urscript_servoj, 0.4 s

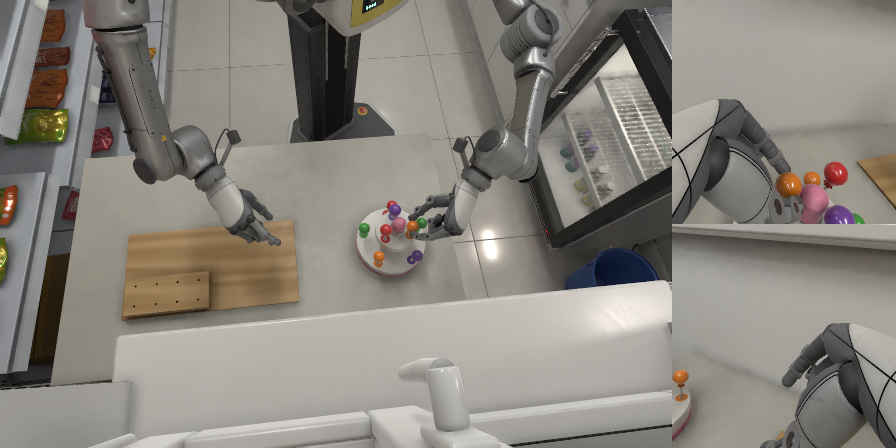R joints -10 131 -52 105 -98 -42 -115, 430 -583 185, 44 36 -82, 88 -35 32, 39, tips 12 13 134, 16 89 135, 7 47 80, -11 44 71. L joints 78 6 -68 49 -73 37 -163, 618 -328 167, -42 -57 -71, -81 59 0, 11, tips 15 -31 133, 17 -70 135, 7 -47 73, -11 -44 65. Torso joints 713. Base. Camera 727 -667 950, -27 24 -93, 63 78 2
servoj([-0.1828, 2.2817, -0.9103, 1.8359, -1.7186, -0.7283, -2.0016]) # right
rq_move(160) # right
set_thumb([0.012, 0.013, 0.134]) # right
set_index([0.016, 0.089, 0.135]) # right
set_middle([0.007, 0.047, 0.080]) # right
set_ring([-0.011, 0.044, 0.071]) # right
servoj([1.3527, 0.0972, -1.1789, 0.8517, -1.2769, 0.6382, -2.8378]) # left
rq_move(227) # left
set_thumb([0.015, -0.031, 0.133]) # left
set_index([0.017, -0.070, 0.135]) # left
set_middle([0.007, -0.047, 0.073]) # left
set_ring([-0.011, -0.044, 0.065]) # left
set_torso([0.713])
set_base([0.000, 0.000, 0.0000])

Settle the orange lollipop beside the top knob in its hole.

rq_move(161) # right
set_thumb([0.013, 0.014, 0.134]) # right
set_index([0.017, 0.089, 0.135]) # right
set_middle([0.007, 0.047, 0.079]) # right
servoj([1.3572, 0.1078, -1.1939, 0.8733, -1.2945, 0.6197, -2.7934]) # left
rq_move(228) # left
set_thumb([0.015, -0.032, 0.133]) # left
set_index([0.017, -0.071, 0.136]) # left
set_base([0.000, 0.000, 0.0003])
